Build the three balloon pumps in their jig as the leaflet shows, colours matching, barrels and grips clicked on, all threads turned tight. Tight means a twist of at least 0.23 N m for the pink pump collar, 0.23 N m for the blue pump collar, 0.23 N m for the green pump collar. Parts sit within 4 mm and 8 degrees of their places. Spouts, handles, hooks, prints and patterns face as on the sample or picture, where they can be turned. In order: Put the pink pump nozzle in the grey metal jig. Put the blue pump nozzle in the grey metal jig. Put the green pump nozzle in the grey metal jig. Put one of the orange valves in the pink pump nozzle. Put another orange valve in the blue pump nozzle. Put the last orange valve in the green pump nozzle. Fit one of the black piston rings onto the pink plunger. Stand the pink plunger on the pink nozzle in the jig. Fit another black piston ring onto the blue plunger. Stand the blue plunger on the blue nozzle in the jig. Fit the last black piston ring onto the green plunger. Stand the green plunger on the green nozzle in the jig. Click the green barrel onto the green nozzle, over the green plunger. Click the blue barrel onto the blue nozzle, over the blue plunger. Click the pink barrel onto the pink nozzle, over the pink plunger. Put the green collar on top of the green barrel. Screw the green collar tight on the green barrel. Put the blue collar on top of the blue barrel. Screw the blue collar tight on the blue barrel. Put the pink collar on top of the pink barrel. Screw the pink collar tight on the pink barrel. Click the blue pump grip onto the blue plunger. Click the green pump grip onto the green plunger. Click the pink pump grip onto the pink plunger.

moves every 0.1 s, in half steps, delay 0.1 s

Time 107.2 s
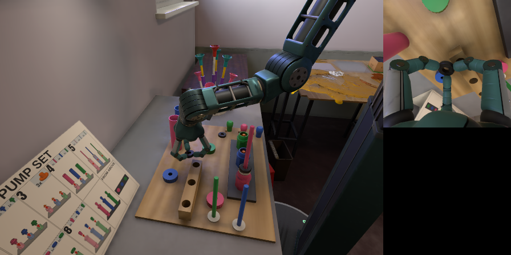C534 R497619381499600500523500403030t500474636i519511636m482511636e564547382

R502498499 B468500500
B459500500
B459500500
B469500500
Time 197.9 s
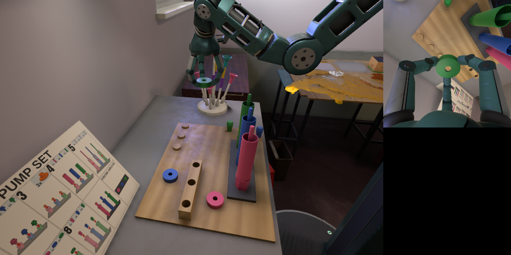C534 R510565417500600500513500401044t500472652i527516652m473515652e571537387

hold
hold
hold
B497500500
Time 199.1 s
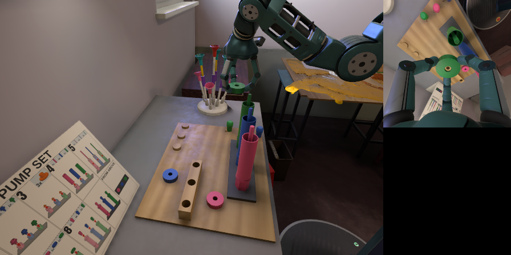C534 R539565401500600500513500401044t500472652i527516652m473515652e595536372

B456500500
B468500500
B482500500
hold
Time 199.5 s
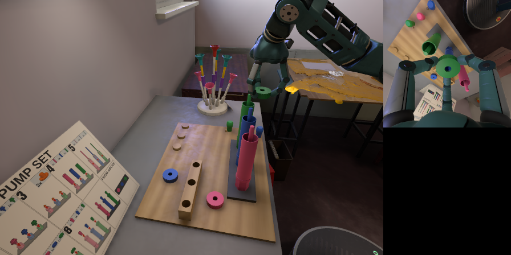C534 R554565391500600500513500401044t500472652i527516652m473515652e612537362

hold
Rt500518493i476487489m524487488
Ri476487489m524487488
Ri476487489m524487488
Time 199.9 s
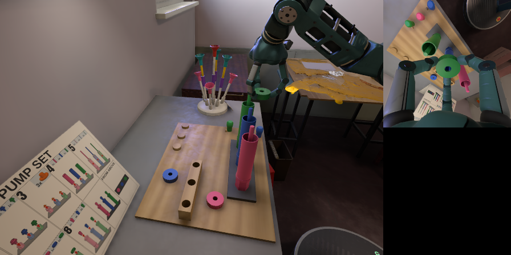C534 R552566392501600500513500401044t500472652i527516652m473515652e613537361

Ri476487489m524488489
Ri476487489m524488489
Ri476488489m524488489
Ri476488489m524488488
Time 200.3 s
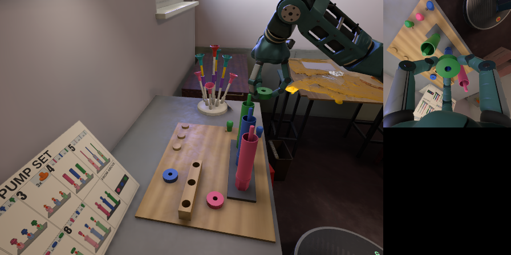C534 R553565392500600500513500401044t500472652i527516652m473515652e613536361

Ri476488489m524488488
R499498504i476488489m524488488
R498498513i476488489m524488489
R490498528i476488489m524488489
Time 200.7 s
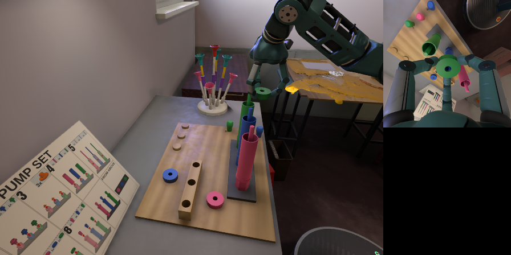C534 R553565393500600500513500401044t500472652i527516652m473515652e613536361

R482500543i476488489m524488489
R478500551i476488489m524488489
R480500550i476488489m524488489
R487502538501498502500i476488489m524488489
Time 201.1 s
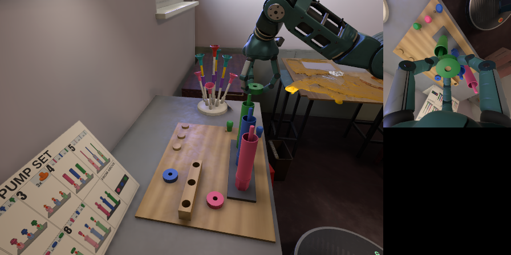C534 R549565402501600500513500401044t500472652i527516652m473515652e610533366

R495508518i476488489m524488489
R499510504i475488489m524488489
Ri475488489m525488489
R499504498i475488489m525488489
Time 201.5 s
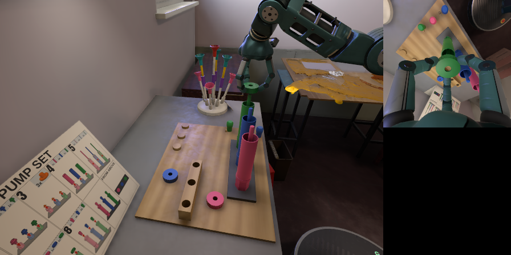C534 R548567405500600500514500401044t500472652i527516652m473515652e609531368

Ri475488489m525488489
Ri475488489m525488488
Ri475488489m525488488
Ri475488489m525488488
R502502499i475488489m525488488
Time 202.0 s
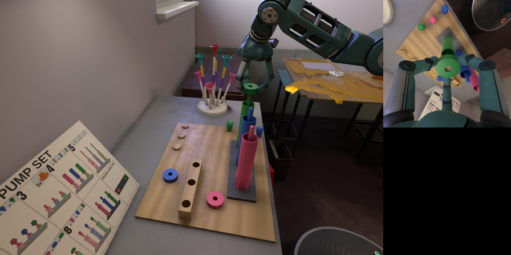C534 R547567405500600500514500401044t500472652i527516652m473515652e609532368

R503510501i475488489m525488488
R503520501i475488489m525488488
R503526501i475488489m525488488
R502524499i475488489m525488488
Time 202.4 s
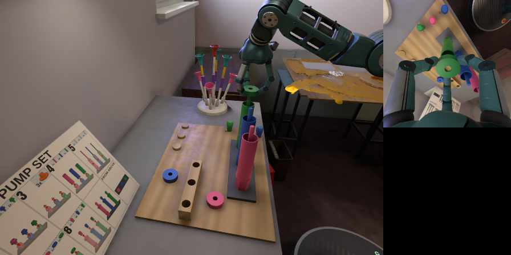C534 R548571405500600500514500401044t500472652i527516652m473515652e610533368

R500520500i475488489m525488488
R500516500i475488489m525488488
R500514500i475488489m525488488
R500510500i475488489m525488488
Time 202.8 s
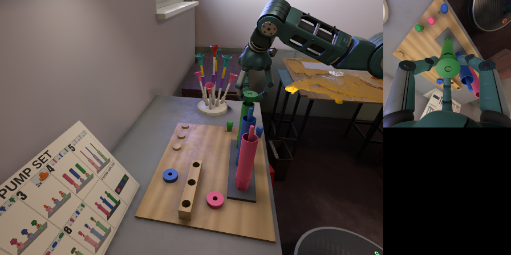C534 R548574405500600500514500401044t500472652i527516652m473515652e611533367

Ri475488489m525488488
Ri475488489m525488488
Ri475488489m525489488
Ri475488489m525489488
R500502500498494501500t500514495i479490492m521491491
R500510500498478501500t500512496i482492493m519492493
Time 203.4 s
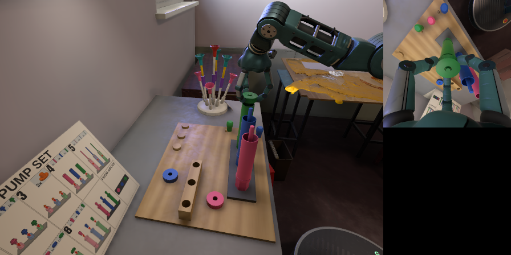C534 R548575405500600500514500401044t500472652i527516652m473515652e611534367

R500518500500468500500t500511497i483493494m517494494
R500520500500464500500t500510497i485494495m516494495
R500516500500462500500t500509497i486495495m515495495
R500508500500464500500i487495496m514495495
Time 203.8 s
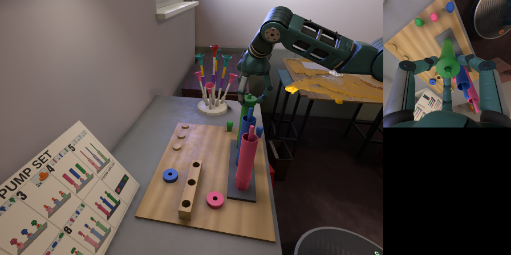C534 R548579405500600499537499407045t500471652i528516652m473516652e615537367

R500500500501466502500t500508497i487495496m514496495
R500500500501464502500i487495496m513496495
R500500500500456500500i488496496m513496495
R500500500500444500500i488496496m513496495
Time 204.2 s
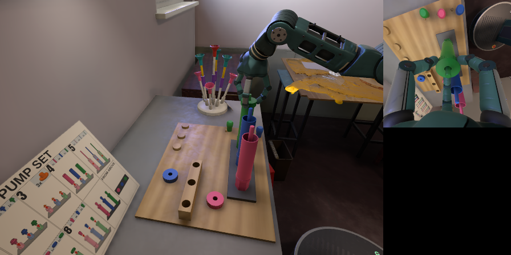C534 R548580405500600500562500421045t500471652i528516652m473516652e618539368

R500502500500448500500t500507498i488496496m513496496
R500508500500472500500i488496496m512496496
R500508500500496500500i488496496m512496496
R501506497500516500500i488496496m512496496
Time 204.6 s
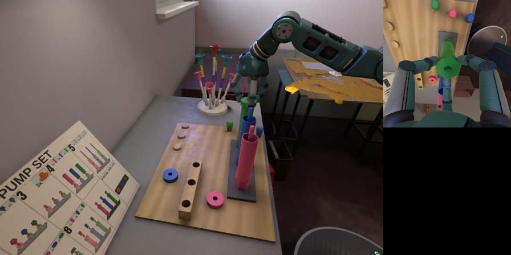C534 R548581405500600500582500442045t500471652i528516652m473516652e620540369

R503504497500540500500i488496496m512496496
R503504497500574500500i488496496m512496496
R501502497500598500500i488496496m512496496
R499502498499606498500i488496496m512496496
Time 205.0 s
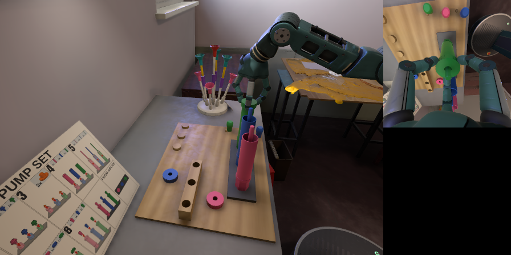C534 R548581405500600500553500415045t500471652i528516652m473516652e617538367

R498502501499606498500i488496496m512496496
R498502501499606498500i488496496m512496496
R499502498500606500500i488496496m512496496
R499502498500606500500i488496496m512496496
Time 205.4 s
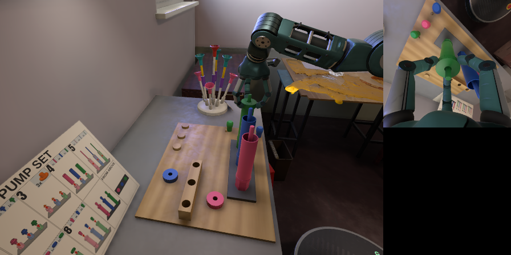C534 R548581405500600499486499401045t500471652i528516652m473516652e608531368

R498502501499602498500i488496496m512496496
R498502501499590498500i488496496m512496496
R498502501500580500500i488496496m512496496
R500502500500556500500i488496496m512496496
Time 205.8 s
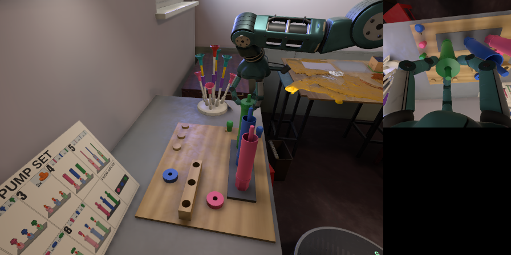C534 R548581405500600500423500437045t500471652i528516652m473516652e596516373

Ri488496496m512496496
R500500500498504501500i488496496m512496496
Ri488496496m512496496
Rt500507498i489496497m511497497
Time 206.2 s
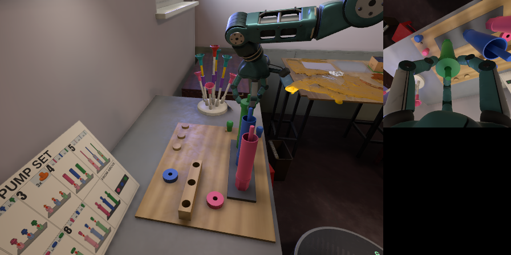C534 R548581405500600500409500458045t500471652i528516652m473516652e592508376

R498500501500498500500t500503499i495498499m505498499
R500498500500494500500t500499500i501500500m499500500
R500498500500490500500
R500498500500486500500t500498500i501501500m499501500
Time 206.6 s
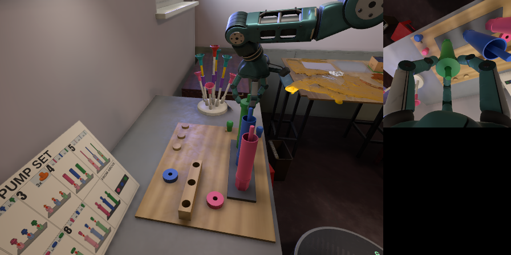C534 R548581405500600500410500455048t500470653i529517652m472516652e593508375

R499500498500460500500t500498500i502501500m498501500
R499500498500422500500t500496500i503502500m497502500
R502500499500398500500
R503500501500392500500t500497500i501500500
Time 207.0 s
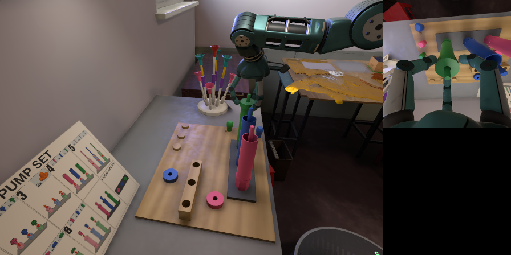C534 R548581405500600500436500423054t500466653i531518652m469518652e598518372

R502500499500392500500t500498500m500500499
R502500499501392502500t500498500m501500500
R500500500501392502500m500500501
R501500502500394500500m499500501
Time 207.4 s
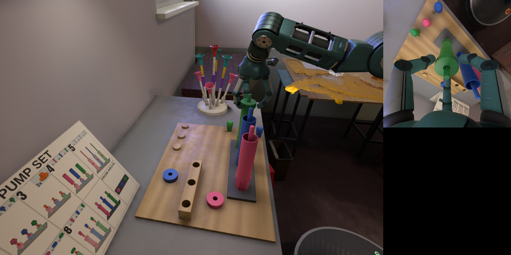C534 R548581405500600500512500401056t500463653i532518652m469518652e610533367

R503500501500394500500
R503500501500394500500i501500500
R501498502501424502500
R499500503501468502500
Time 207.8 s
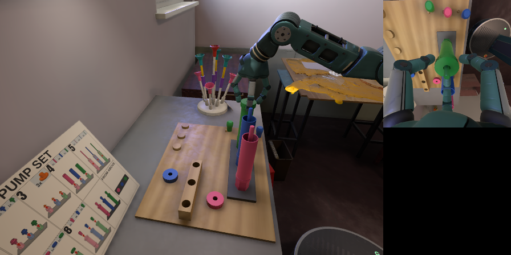C534 R548581405500600500577500437057t500463653i532518652m468518653e620539368

hold
hold
R502500499500506500500t500502500i499500500m502499500
R502500499500518500500t500505500i496498500m505497500
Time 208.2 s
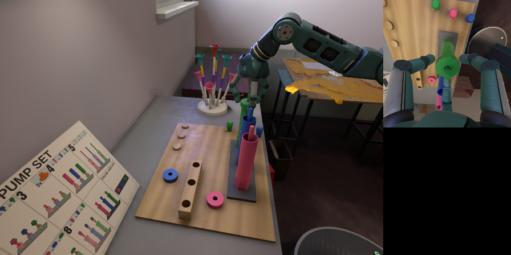C534 R548581405500600500582500442057t500463653i532519652m468518653e621540369

R502500499499554498500t500506500
R499500498499590498500t500505500i496498500m505497500
R497500499500606500500t500501500i496498500m505497500
R497502499500608500500t500501500i499500500m501499500
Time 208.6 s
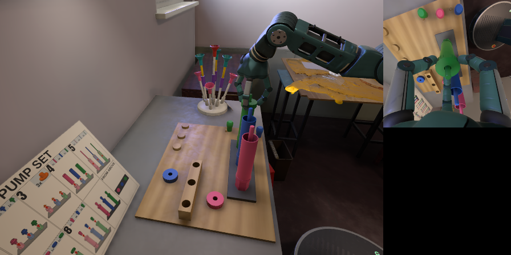C534 R548581405500600499536499407048t500468653i529517653m473516653e615537367

R498500501502608499500t500505498i495497498m505497498
R500500500502610499500t500509497i491495497m509495496
R500500500500610500500t500511497i488493496m512493495
R498500501500606500500t500510497
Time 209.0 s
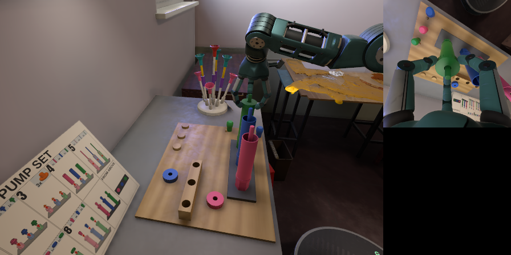C534 R548581405500600500466500406046t500469652i528516652m474515652e607530368

R498498501500598500500
R498498501500590500500
R501498502500568500500
R503498501500536500500
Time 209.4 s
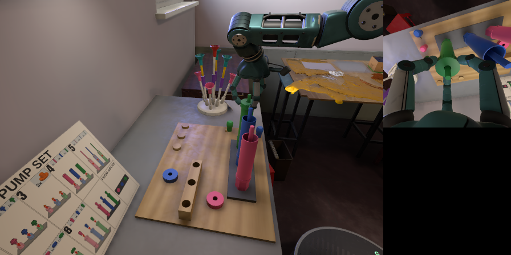C534 R548581405500600500413500450046t500469652i528516652m474515652e595513374

hold
hold
hold
hold
R500498500500496500500t500505498i494496498m506497498
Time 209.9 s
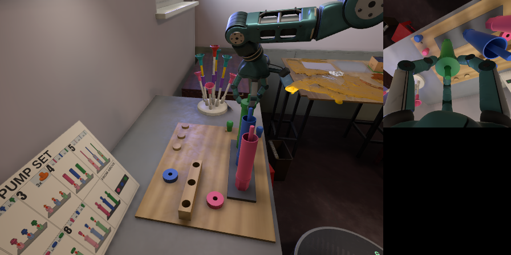C534 R548581405500600500409500458046t500469652i528516652m474515652e593508376

R500498500500494500500t500501500i499500500m501500500
R500500500500490500500t500499500i501500500m499500500
R500500500500482500500t500499500i501501500m499501500
R499500498500450500500t500498500i502501500m498501500
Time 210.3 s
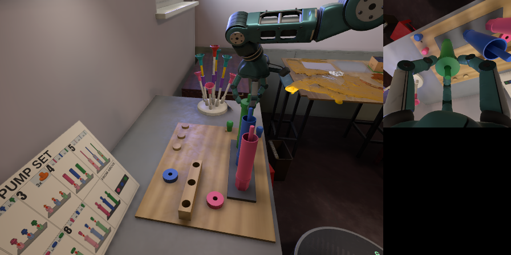C534 R548581405500600500411500454048t500468653i529517653m473516653e593510375

R499500498500416500500t500497500i502501500m498501500
R501500497500398500500t500497500i503501500m498501500
R502500499500392500500i501500500
R502500499500392500500m498501500
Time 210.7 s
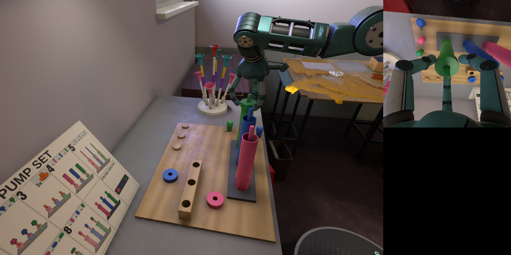C534 R548581405500600499447499415053t500465653i531518653m471517653e601523370

R503500501500394500500
R503500501501392502500
R502500499501392502500
R502500499500394500500
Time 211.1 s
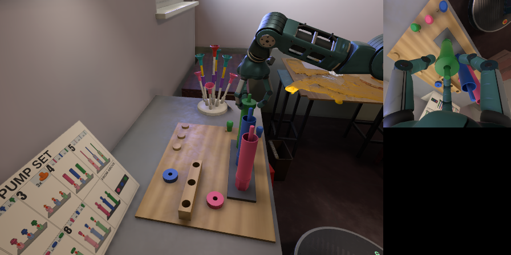C534 R548581405500600499526499403055t500464653i532518653m469518653e614536367

R501500502500398500500
R499500503501434502500
R501500502501476502500
hold
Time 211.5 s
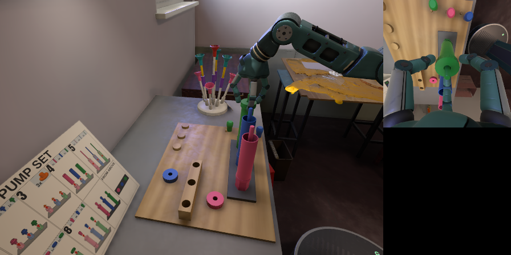C534 R548581405500600500581500441055t500464653i532518653m469518653e621540369

R500500500500500500500
Rt500503500i498499500m503498500
R500500500500506500500t500506500i495497500m505497500
R500502500500516500500
